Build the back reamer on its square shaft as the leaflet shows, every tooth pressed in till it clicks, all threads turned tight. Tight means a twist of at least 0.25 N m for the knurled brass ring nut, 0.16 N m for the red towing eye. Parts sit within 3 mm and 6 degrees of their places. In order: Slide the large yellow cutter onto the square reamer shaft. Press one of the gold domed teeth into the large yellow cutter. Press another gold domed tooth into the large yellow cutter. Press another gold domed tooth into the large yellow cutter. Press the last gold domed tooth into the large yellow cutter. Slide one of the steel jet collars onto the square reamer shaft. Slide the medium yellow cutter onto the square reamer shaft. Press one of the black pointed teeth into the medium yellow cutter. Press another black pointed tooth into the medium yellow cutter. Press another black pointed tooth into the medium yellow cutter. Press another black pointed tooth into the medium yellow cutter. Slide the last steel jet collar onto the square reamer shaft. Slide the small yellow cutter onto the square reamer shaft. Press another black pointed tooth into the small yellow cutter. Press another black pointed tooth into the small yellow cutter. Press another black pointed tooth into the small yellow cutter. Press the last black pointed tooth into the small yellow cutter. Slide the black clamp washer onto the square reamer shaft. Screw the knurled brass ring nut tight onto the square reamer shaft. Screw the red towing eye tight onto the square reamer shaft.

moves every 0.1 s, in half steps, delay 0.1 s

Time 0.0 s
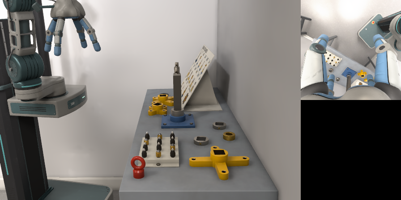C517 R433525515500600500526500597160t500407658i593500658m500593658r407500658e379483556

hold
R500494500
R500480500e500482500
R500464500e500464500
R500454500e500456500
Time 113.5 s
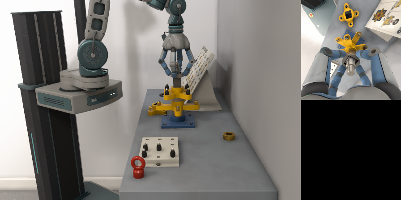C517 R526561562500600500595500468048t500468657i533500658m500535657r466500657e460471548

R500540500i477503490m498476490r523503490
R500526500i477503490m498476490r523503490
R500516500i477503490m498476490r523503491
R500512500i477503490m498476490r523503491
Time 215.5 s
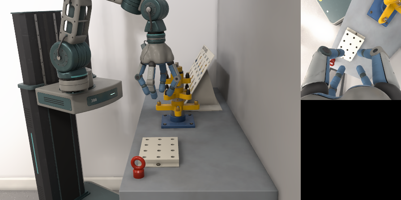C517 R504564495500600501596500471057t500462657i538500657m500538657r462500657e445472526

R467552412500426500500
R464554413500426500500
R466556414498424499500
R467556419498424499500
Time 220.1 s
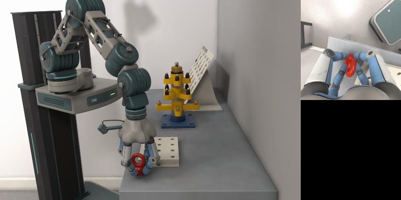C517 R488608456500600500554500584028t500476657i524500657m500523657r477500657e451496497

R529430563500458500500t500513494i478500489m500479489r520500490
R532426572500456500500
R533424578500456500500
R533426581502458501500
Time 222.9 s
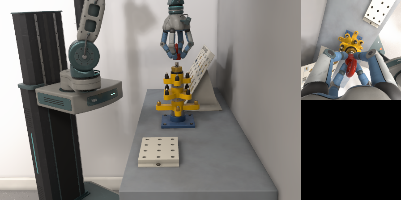C517 R527543562500600500408500540028t500476657i524500657m500523657r477500657e457472545

Ri477499488m498479489r518499491
R500498500500498500500i477499488m498479489r518499491
R500506500i477499488m498479489r518499491
R498516499i477499488m498479489r518499491
R498518499i477499488m498479488r518499491
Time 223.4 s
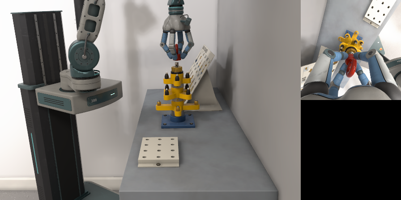C517 R527544562500600500408500539028t500476657i524500657m500523657r477500657e457472545

R500516500i477499488m497479488r518499491
R499514502i477499488m497479489r518499491
R500512500i477499488m497479489r518499491
R500508500i477499488m497479489r518499491
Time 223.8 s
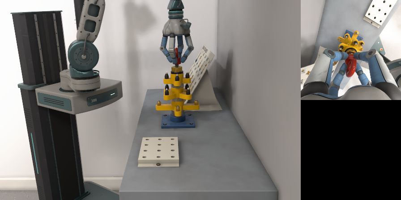C517 R527547562500600500408500539028t500476657i524500657m500523656r477500657e457472545

Ri477499488m497479489r518499491
Ri477499488m497479489r518499491
Ri477499488m497479489r518499491
Ri477499488m497479489r518499491
R501500498500532500500i477499488m497479489r518499491e498508496
R501502498500578500500i477499488m497479489r518499491
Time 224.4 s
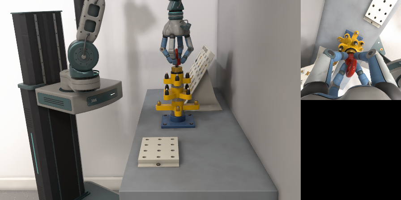C517 R526548562500600500409500541028t500476657i524500657m500523657r477500657e457473545

R501502498500604500500i477499488m497479489r518499491
R501502498500612500500i477499488m497479489r518499491
R501502498500612500500i477499488m497479489r518499491
R500502500500612500500i477499488m497479489r518499491
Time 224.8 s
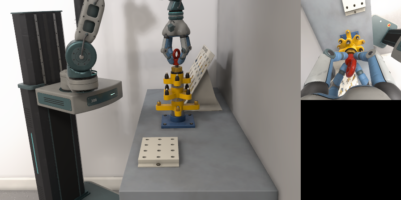C517 R527548562500600500462500592028t500476657i524500657m500523657r477500657e457473545

R500502500500612500500i477499488m497479489r519499491
R500500500500612500500i477499488m497479489r519499491
R500502500500612500500i477499488m497479489r519499491
R498502499500610500500t499512495i478499488m496479489r519499491
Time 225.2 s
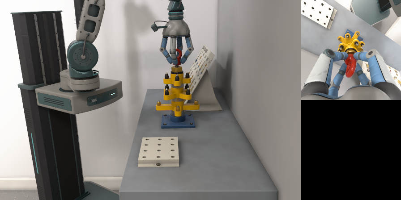C517 R527548562500600500543500590028t500476657i524500657m500523656r477500657e457473545

R498502499500610500500t499512495i478499488m496479489r519499491
R500502500500612500500i478499488m496479489r519499491
R500500500500612500500i478499488m496479489r519499491
R499502502500610500500t499512495i478499488m496479489r519499491e500504497
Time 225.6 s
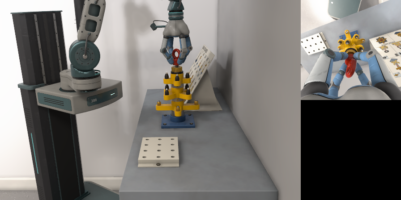C517 R527548562500600500595500530028t500476657i524500657m500523656r477500657e457472545

R499502502500610500500t499512495i478499489m496479489r519499491
R499500502501612498500t499512495i478499489m496479489r519499491
R499502502503612500500i478499489m496479489r519499491
R499502502501610498500t499512495i478499489m496479489r519499491
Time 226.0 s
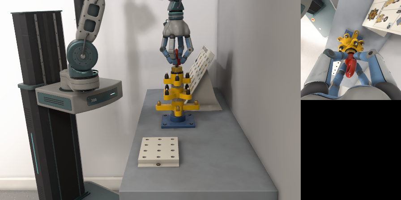C517 R527548562500600500586500450028t500476657i524500657m500523657r477500657e457472545

R500502503500610500500i478499489m496479489r519499491
R500500503500610500500i478499489m496479489r519499491
R500500503500610500500i478499489m496479489r519499491
R500502503500612500500i478499489m496479489r519499491
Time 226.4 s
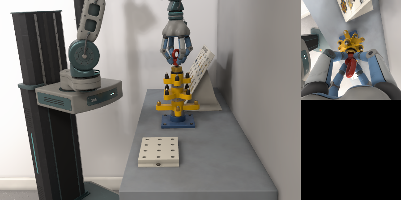C517 R526548562500600500522500403028t500476657i524500657m500523657r477500657e457472545

R500502503501612498500i478499489m496479489r519499491
R502500501501610498500i478499489m496479489r519499491
R502500501500610500500i478499489m496479489r519499491
R502502501500610500500t499510496i480499490m497481490r518499492
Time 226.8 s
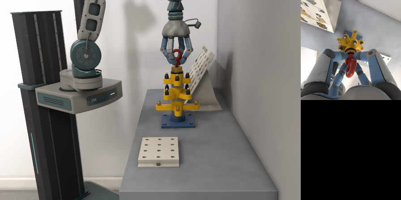C517 R526548562500600500443500418028t500476657i524500657m500523657r477500657e457471546

R502502501500590500500t500505498i491499496m498491496r508499497e500504497
R502502501500560500500t500499500i501500500m500501500r499500500
R502502501500532500500t500497500i503500500m500502500r497500500
Rt500496500i504500500m500504500r495500500
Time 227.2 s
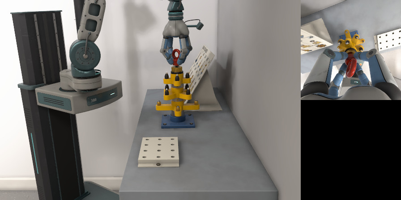C517 R526548562500600500408500462031t500475657i526500657m500524657r476500657e458472546

Rt500493500i506500500m500507500r492500500
Rt500495500i506500500m500508500
Ri504500500m500505500r496500500
R501500498500468500500
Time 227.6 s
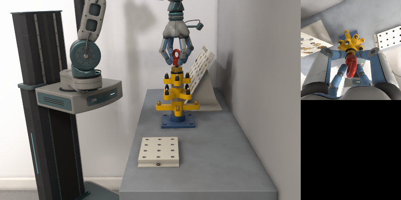C517 R527549563500600500407500464044t500468657i532500657m500532657r468500657e458472546

R501500498500424500500t500499500
R500500500500398500500
R498498499501392498500
R498498499501392498500
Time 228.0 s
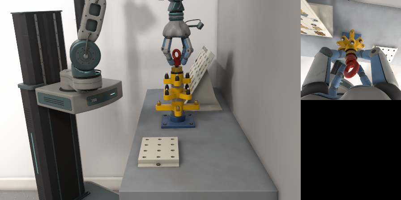C517 R527549562500600500441500419046t500467657i532500657m500532657r468500657e458472546

R500500500500392500500
R502500501500392500500
R500500500500392500500
R498500499500392500500
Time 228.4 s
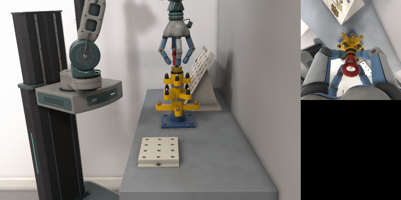C517 R527548562500600500517500401046t500467657i532500657m500532657r468500657e457472545

R500500500500392500500
R502500501500392500500
R500500500498392499500
R498500499498390499500
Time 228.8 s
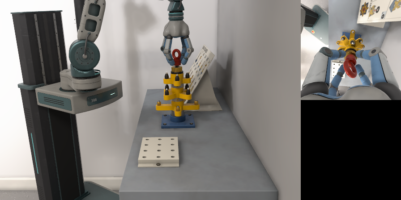C517 R527548562500600500583500444046t500467657i532500657m500532657r468500657e457472545

R500498500500390500500
R500498500500392500500
R500500500500392500500
R500500500498392499500e501508498
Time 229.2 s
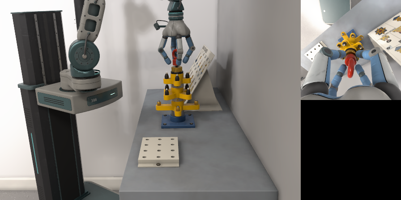C517 R527548562501600501598499521046t500467657i532500657m500532657r468500657e457472545

R500500500498392499500
R498500499500392500500
R500500500500392500500
R502500501498392499500
